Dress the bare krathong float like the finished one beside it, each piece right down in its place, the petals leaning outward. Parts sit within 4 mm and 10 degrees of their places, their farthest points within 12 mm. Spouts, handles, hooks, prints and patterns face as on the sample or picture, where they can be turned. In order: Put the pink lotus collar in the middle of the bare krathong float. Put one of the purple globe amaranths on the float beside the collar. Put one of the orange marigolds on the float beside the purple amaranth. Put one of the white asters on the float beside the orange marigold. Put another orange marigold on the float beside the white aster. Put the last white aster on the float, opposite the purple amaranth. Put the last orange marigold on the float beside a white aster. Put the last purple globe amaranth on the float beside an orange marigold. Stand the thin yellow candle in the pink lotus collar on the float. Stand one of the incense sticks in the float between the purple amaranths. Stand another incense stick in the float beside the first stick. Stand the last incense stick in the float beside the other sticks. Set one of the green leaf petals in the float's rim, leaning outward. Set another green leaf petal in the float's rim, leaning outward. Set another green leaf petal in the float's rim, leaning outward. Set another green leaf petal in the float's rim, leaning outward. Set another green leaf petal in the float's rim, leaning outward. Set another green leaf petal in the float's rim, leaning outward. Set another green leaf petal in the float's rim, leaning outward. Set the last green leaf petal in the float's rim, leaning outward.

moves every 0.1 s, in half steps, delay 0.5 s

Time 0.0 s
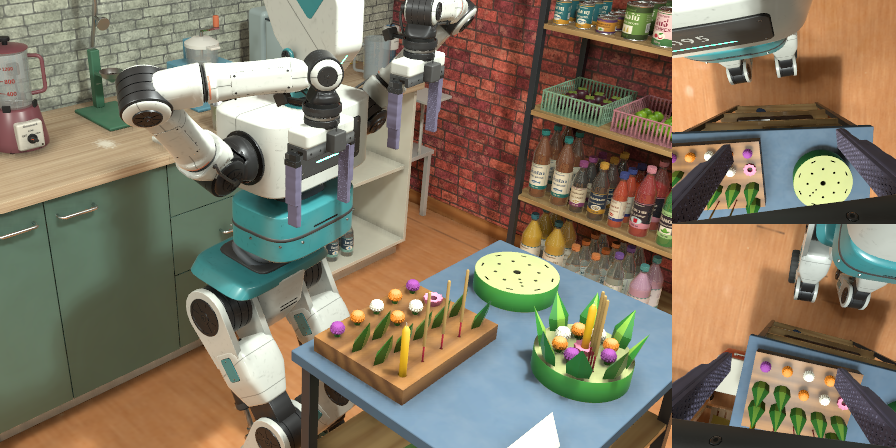C527 R498664578500600500563500578128e426605561 L545650641500600500563500578128e570598710

hold
B500500498
B500500492
B500500484
B500500476
B500500468
B500500461
R498500500 L500500498 B500500455
B500500448
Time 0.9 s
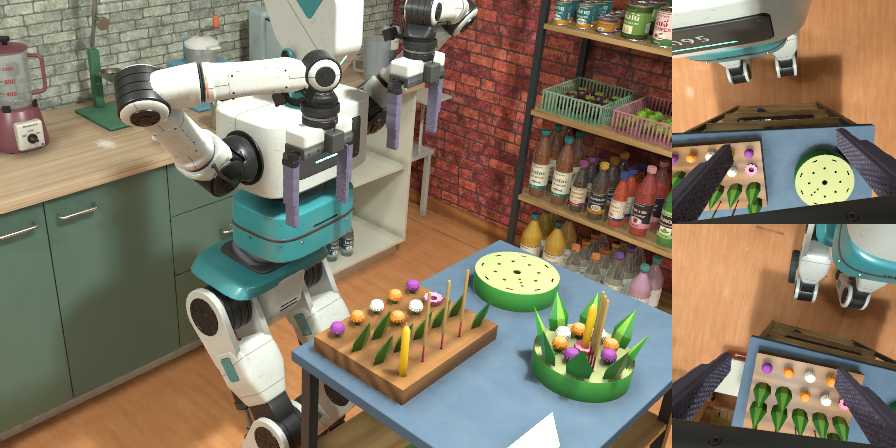C527 R496664578500600500565500576128e423605562 L545650639500600500565500576128e571598708

B500500442
B500500437
B500500432
B500500428
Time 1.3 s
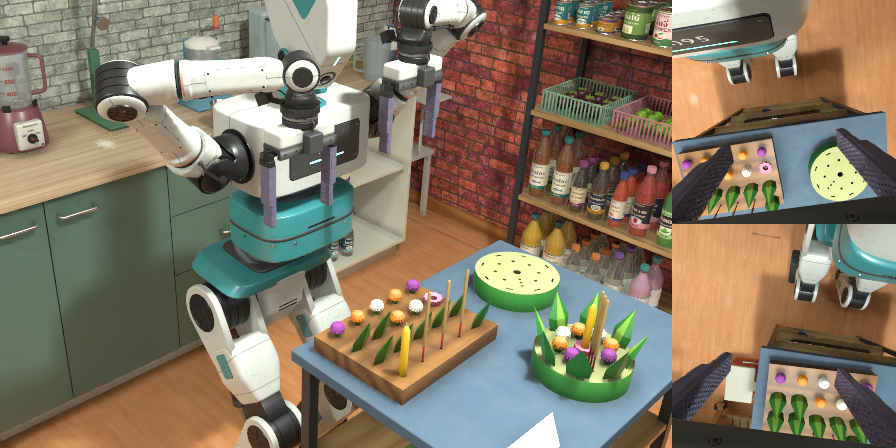C527 R484664575500600500575500566128e411605569 L540650629500600500575500566128e575598696

R498500498 B500500425
B500500422
L498500500 B500500420
B500500419
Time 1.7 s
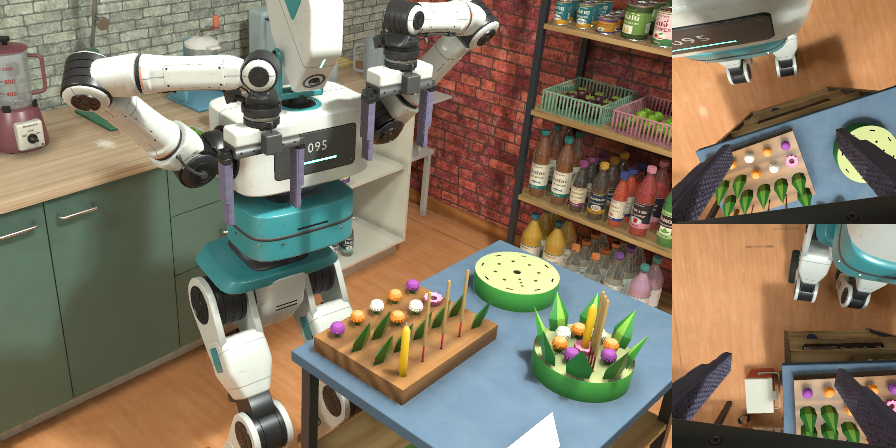C527 R465664575500600500587500550128e393605583 L531650617500600500587500550128e578598676

B500500419
B500500420
B500500421
B500500423
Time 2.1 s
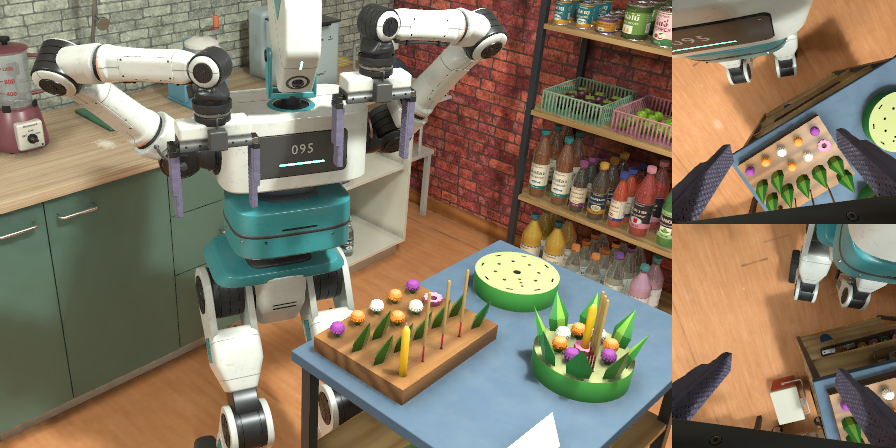C527 R445664579500600500595500531128e375605605 L519650606500600500595500531128e577598651

B500500425
B500500429
B500500433
B500500438
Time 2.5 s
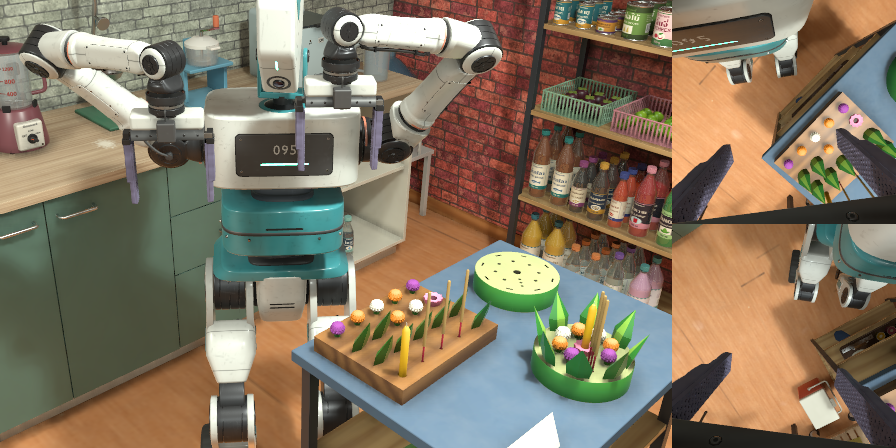C527 R422664591500600500600500503128e362605631 L500650596500600500600500503128e570598625

R502500500 B500500444
L502500500 B500500450
B500500456
B500500463
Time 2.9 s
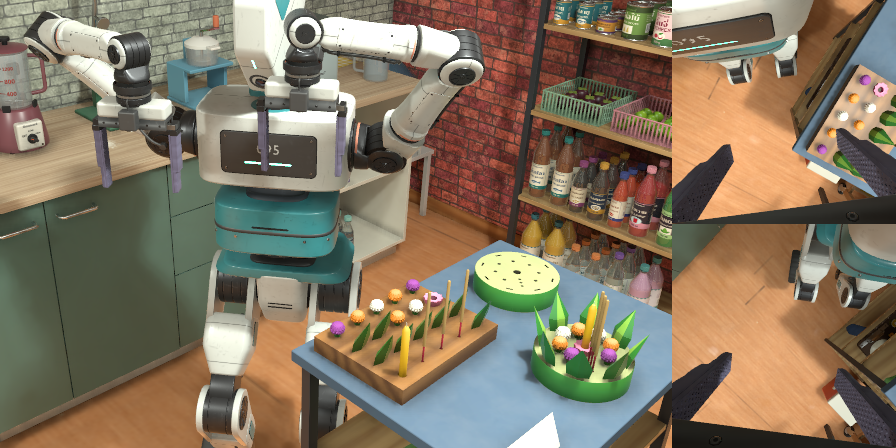C527 R406664604500600500598500481128e357605657 L483650592500600500598500481128e558598605

B500500471
B500500478
B500500486
R502500498 L502500500 B500500494
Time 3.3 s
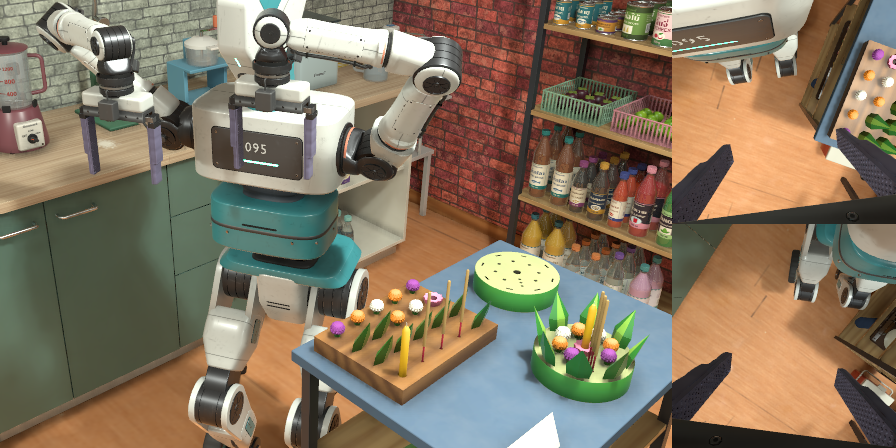C527 R398664615500600500594500467128e357605676 L472650592500600500594500467128e547598593

B506500499
B520500500
B535500500
B547500500
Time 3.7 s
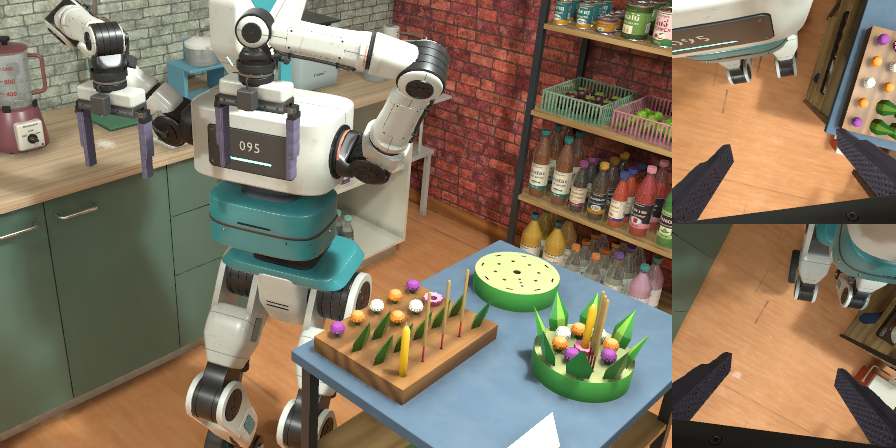C527 R395664619500600500592500461128e358605684 L468650592500600500592500461128e541598588

B553500500
B553500500
B547500500
B537500500
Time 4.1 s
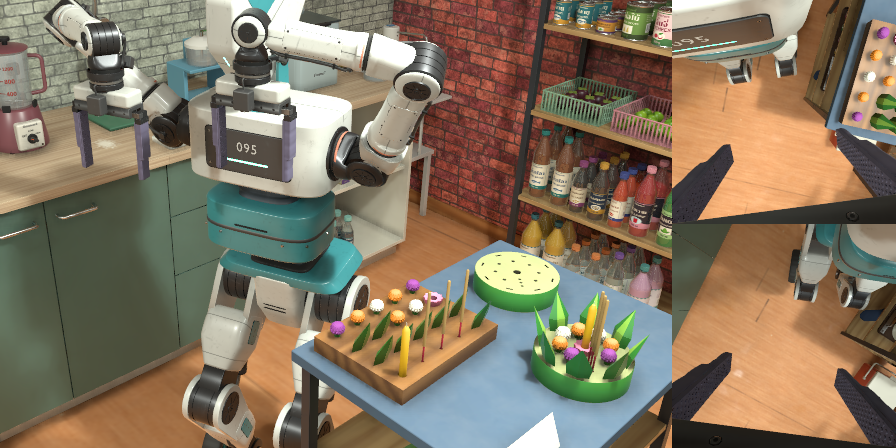C527 R392664612500600500592500461128e355605677 L465650585500600500592500461128e538598580

B523500500
B508500501
B499500506
B497500514
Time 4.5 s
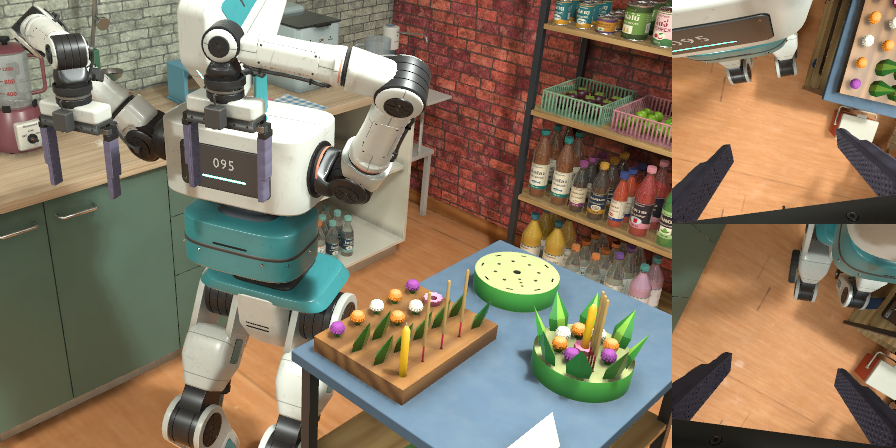C527 R383664590500600500592500461128e346605656 L456650563500600500592500461128e530598559

B499500522
B500500531
B501500540
B501500547
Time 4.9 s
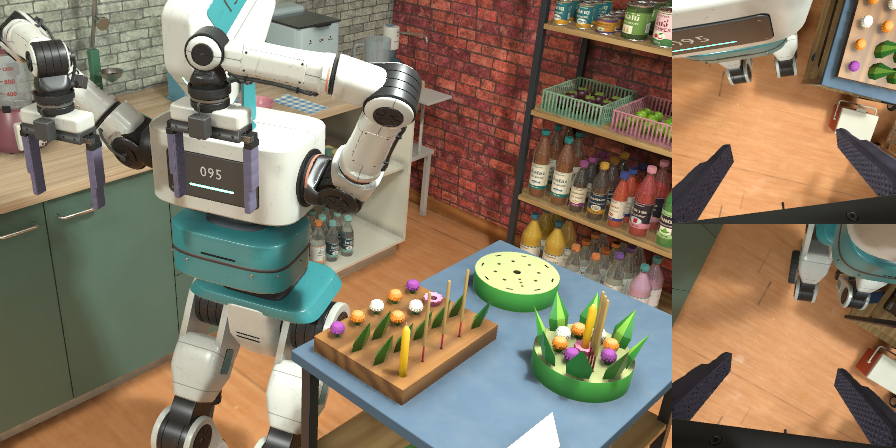C527 R381664585500600500593500462128e344605649 L454650558500600500593500462128e528598554

B500500553
B500500560
R502500500 L502500502 B500500566
B500500570
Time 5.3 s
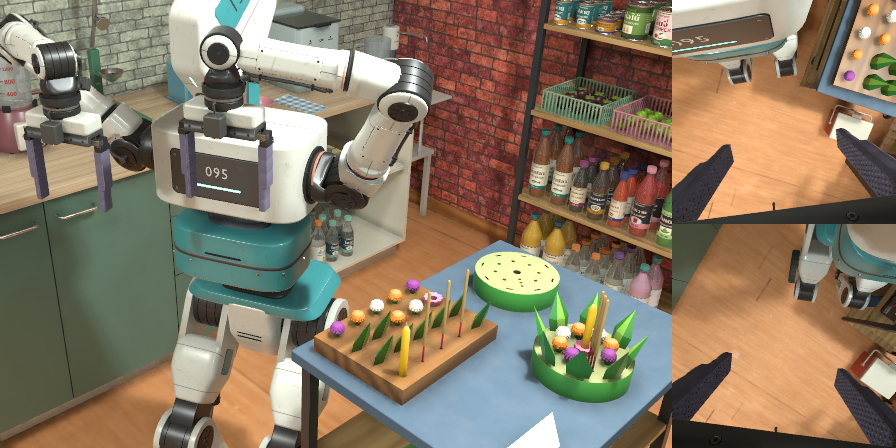C527 R387664577500600500596500473128e343605639 L463650558500600500596500473128e535598561

B500500574
B500500577
B500500579
B500500579
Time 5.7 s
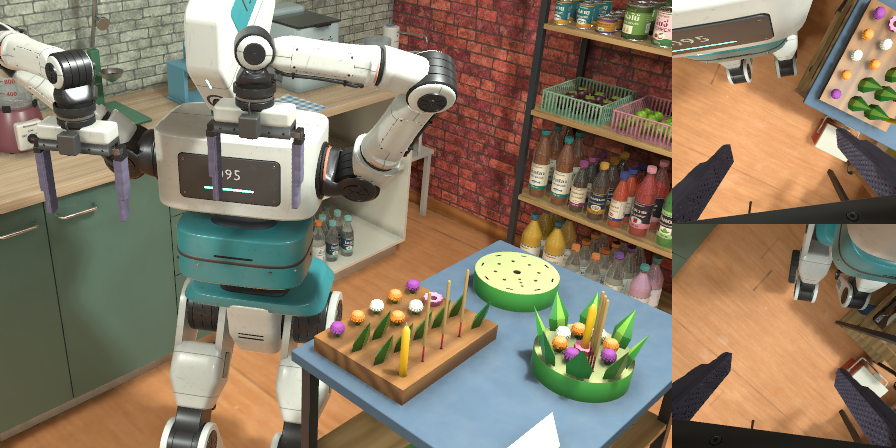C527 R400664563500600500600500491128e344605617 L478650560500600500600500491128e547598576

B500500580
B500500579
B500500577
B500500574
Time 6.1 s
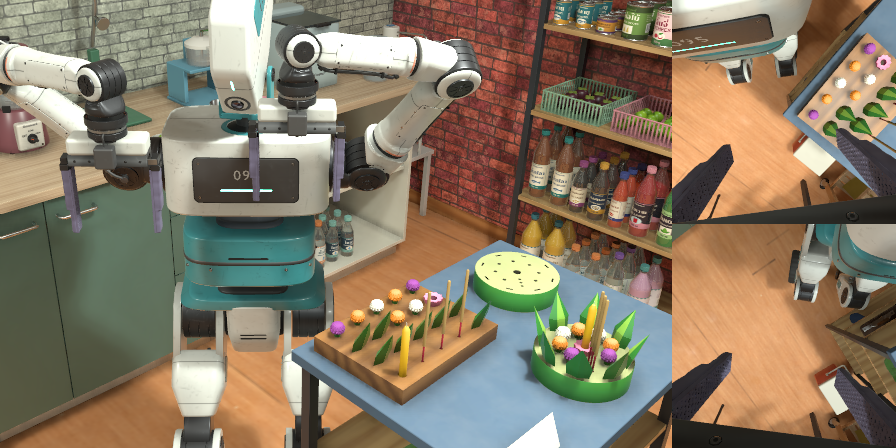C527 R418664551500600500599500515128e351605590 L495650567500600500599500515128e559598598

B500500571
B500500566
B500500561
B500500554
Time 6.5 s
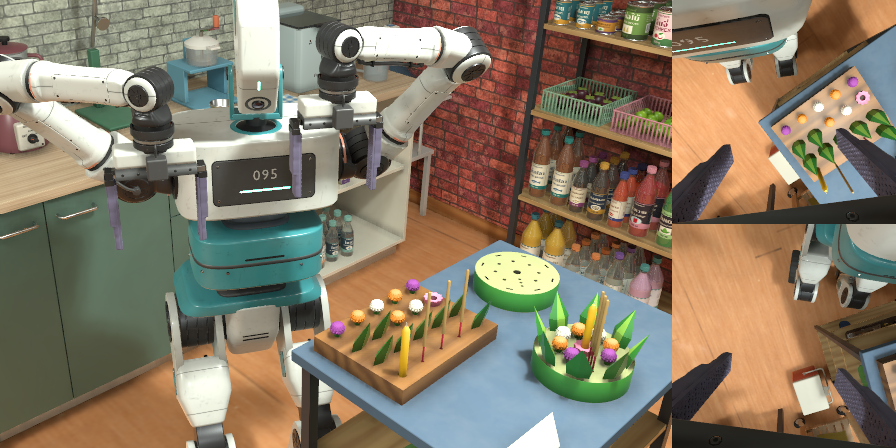C527 R440664544500600500592500539128e365605565 L510650577500600500592500539128e565598623

B500500547
B500500540
L500500498 B500500533
B500500524
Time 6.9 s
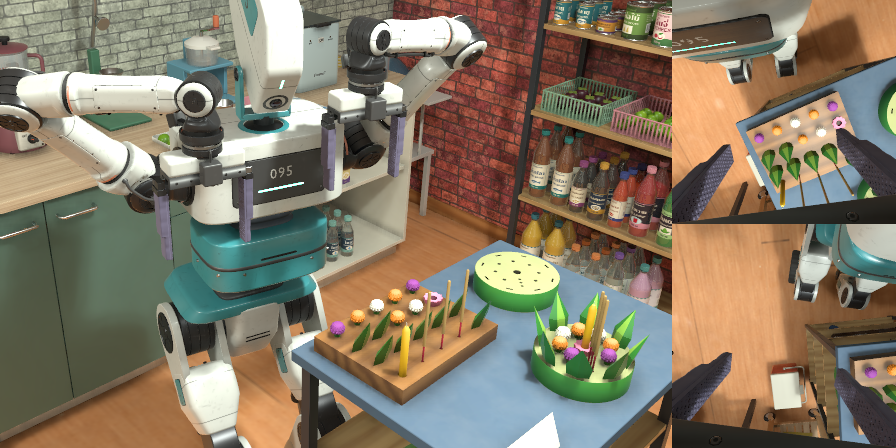C527 R458664541500600500583500556128e382605547 L521650588500600500583500556128e565598645

R498500498 B500500515
B500500507
hold
hold
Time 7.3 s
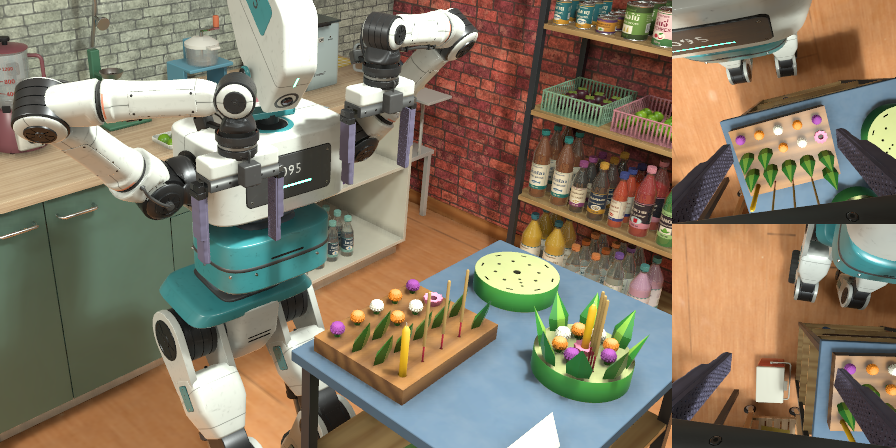C527 R468664542500600500576500565128e394605538 L525650595500600500576500565128e562598658

R490500492 L509502496
R478500480 L521504492500498498500
R463500467 L539506482497494496500
R453500456 L556510474493490493500
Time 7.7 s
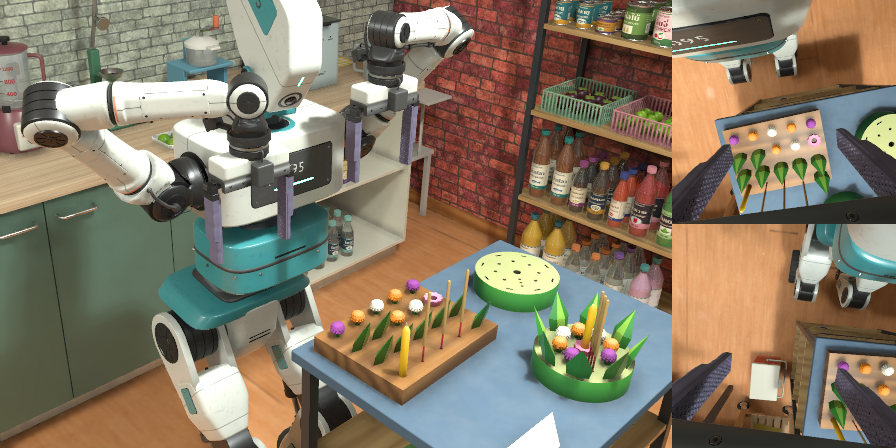C527 R470664542500600500574500567128e396605536 L526650597500600500574500567128e561598661

R460500463 L579514466487482488500e511510512
R475500476 L598516458484474481500e507506513
R487500488 L605516454481470477500e505504507
L603516455483470477500e506504501
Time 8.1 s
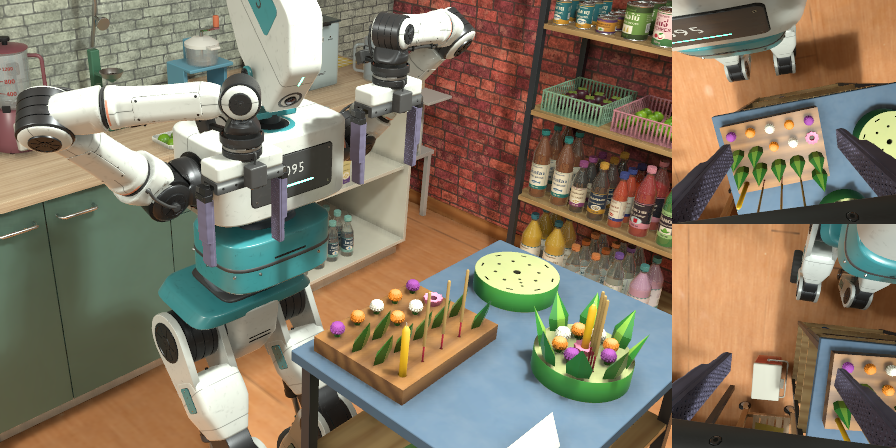C527 R464664536500600500574500567128e391609535 L533651594502600498572500569128e563599661

L588514462488478482500e505506495
L569512470491486487500e507506493
L547508480
L526504489497498496500
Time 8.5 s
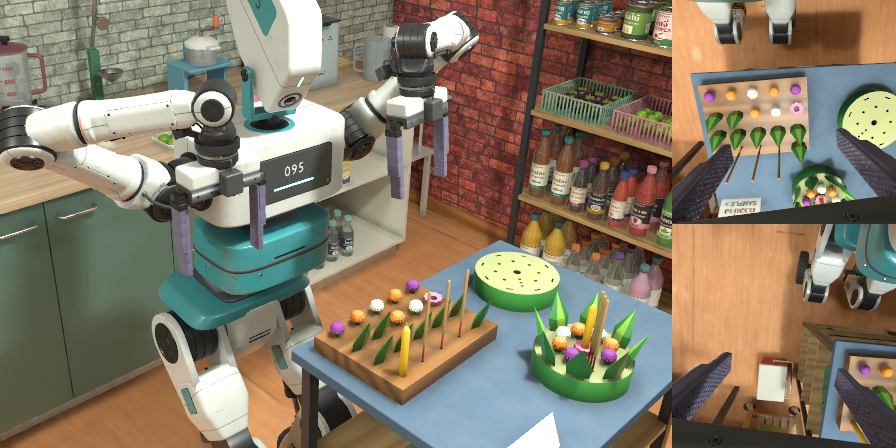C527 R459664532500600500574500567128e386614534 L551655586514598490560500580128e565601663

L511502496
hold
hold
hold
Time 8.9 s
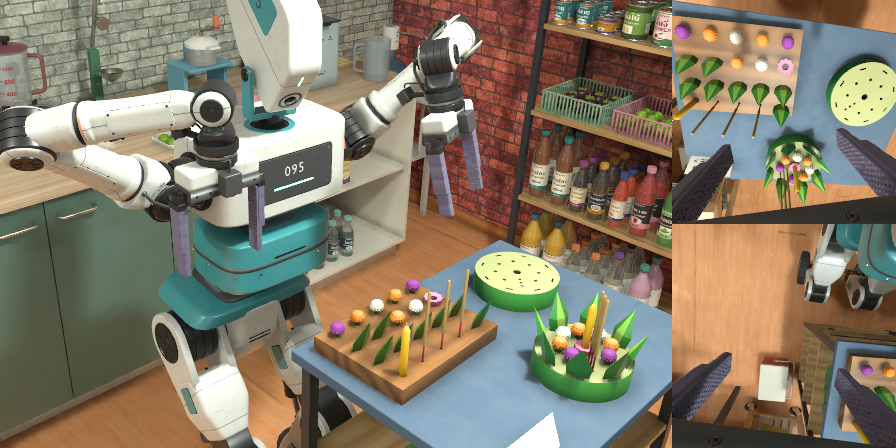C527 R459664532500600500574500567128e386614534 L567657579525596486550500587128e567603661

L500500498500500500460
L500500498500500500460
L500500500500500500460
hold
L500500500500500500460
L500500500500500500460
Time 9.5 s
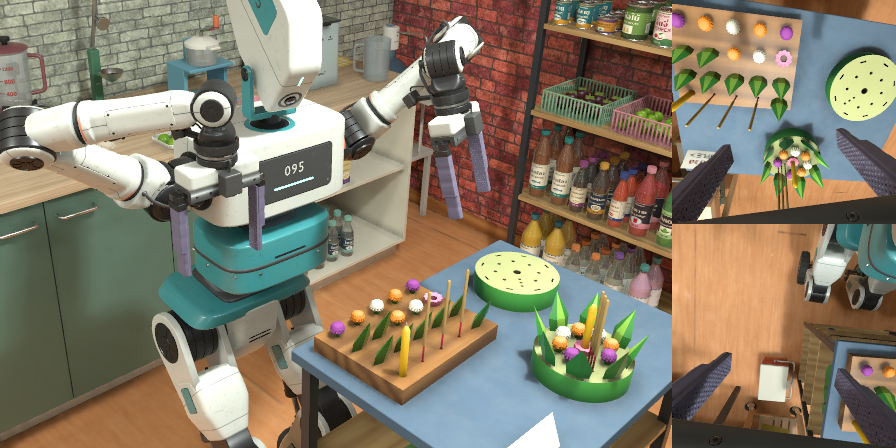C527 R459664532500600500574500567128e386614534 L568657578526596485549500587128e567603661

L500500500500500500462
hold
hold
hold
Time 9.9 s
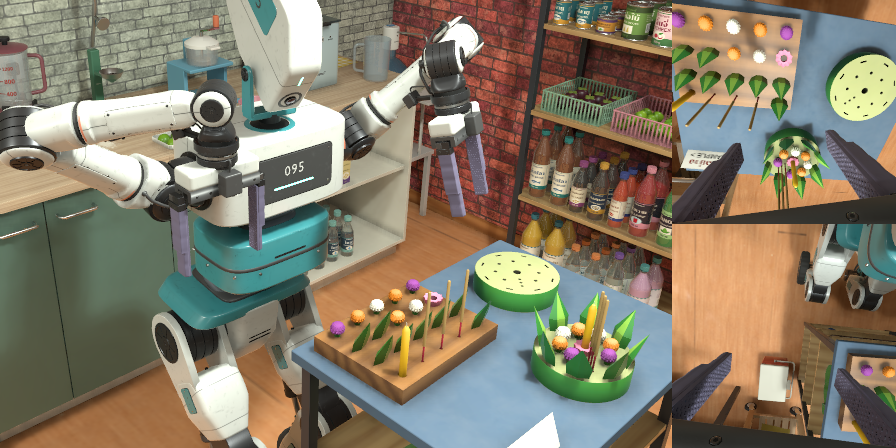C527 R459664532500600500574500567128e386614534 L568657578526595485549500587074e567603661

L498508502
L495524505
L490552512503494504500
L484584520504486507500e513514502
L478606525505474513500e515518495
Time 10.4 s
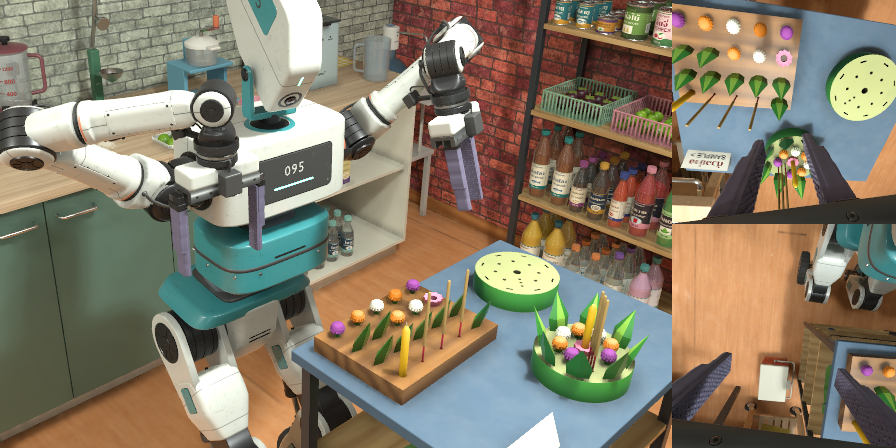C527 R459664532500600500574500567128e386614534 L568657578526595485549500587046e567603661

L473614528508462521500e520524486
L473616528509454525500e525530483
L473616528505452527500e528536488
L475608526503458524500e527538495
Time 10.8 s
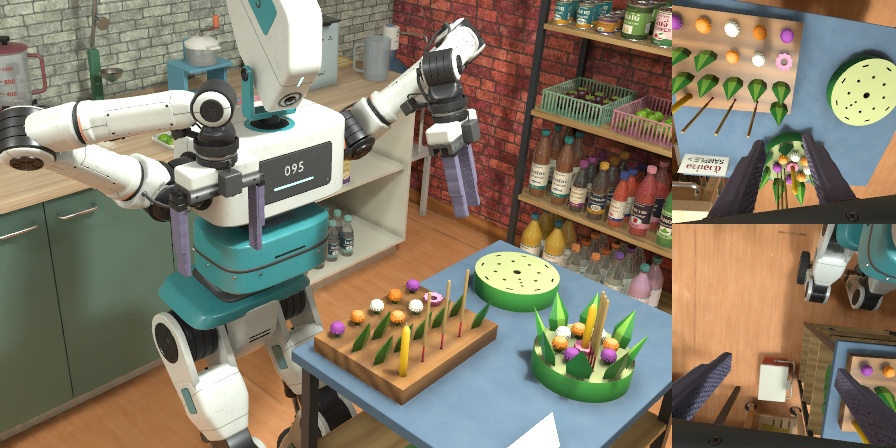C527 R459664532500600500574500567128e386614534 L566666580525596487546500589046e569605662

L480592520501470516500e524534495
L486568511500484510500
L491544506499494504500
L496524503e510518500
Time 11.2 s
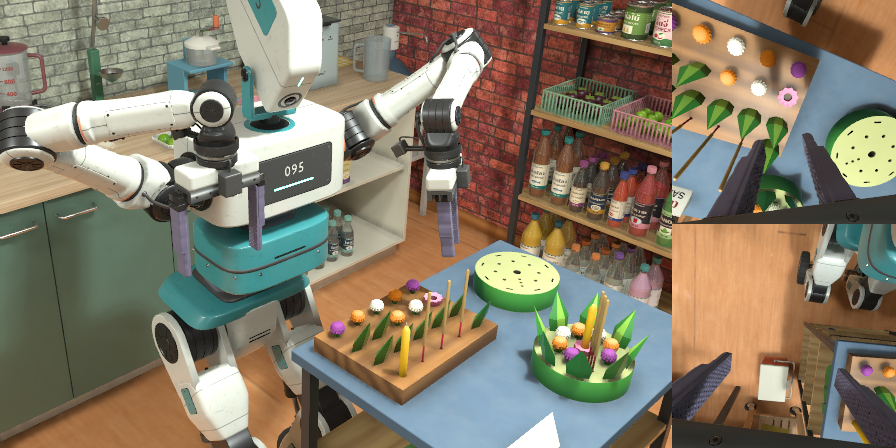C527 R459664532500600500574500567128e386614534 L561691586512599498518500598046e575612658

L500508500500500500500
hold
L500498500
hold
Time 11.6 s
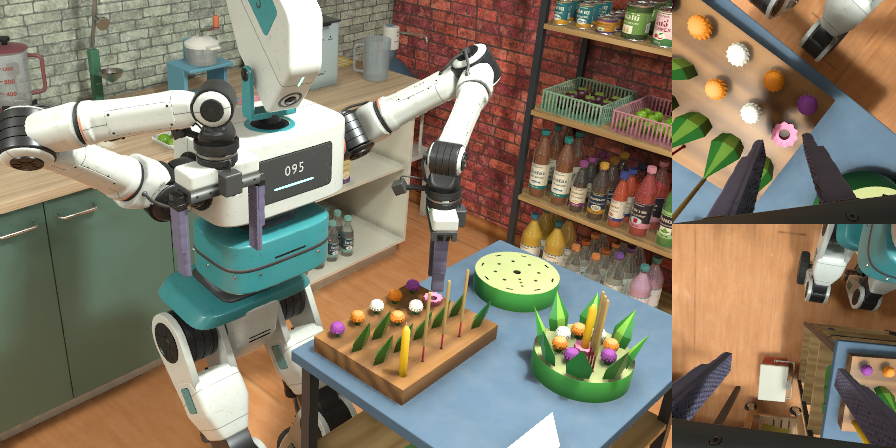C527 R459664532500600500574500567128e386614534 L557711590500600500498500600046e579618657

L500506500
L502518498
L502528498
L500530500e515526495
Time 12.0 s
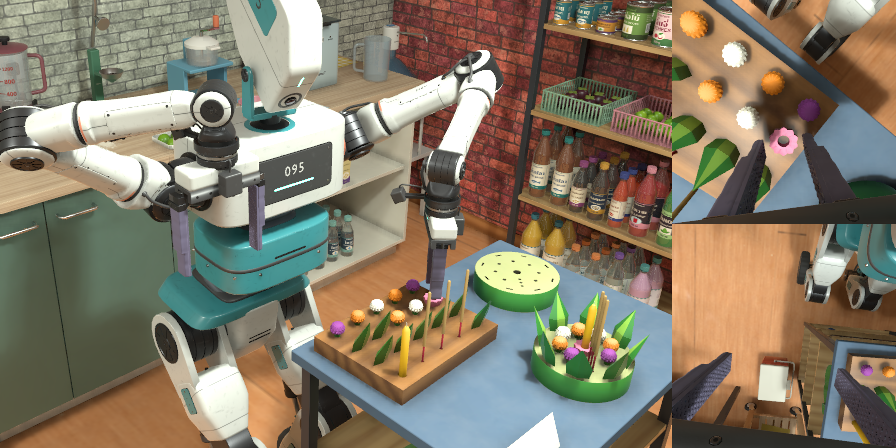C527 R459664532500600500574500567128e386614534 L557712590500600500498500600046e579619657

L500522500e516528499
L500510500
L500502500
hold
hold
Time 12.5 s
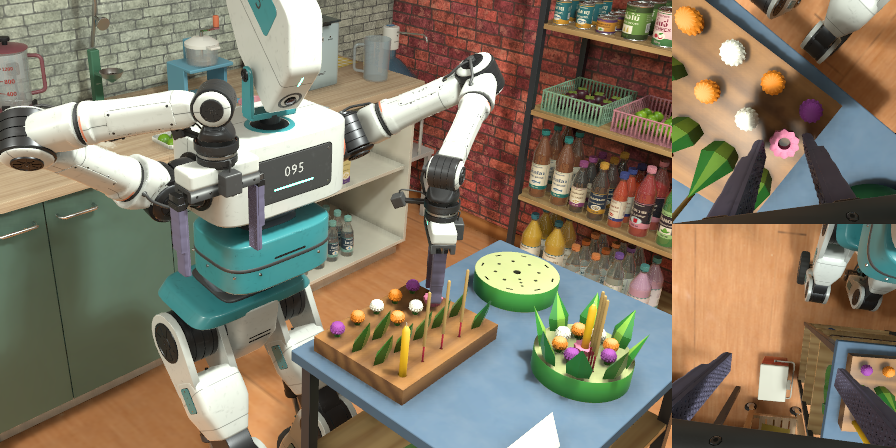C527 R459664532500600500574500567128e386614534 L557717590500600500498500600046e581623656

L500500500500500500485
hold
hold
hold
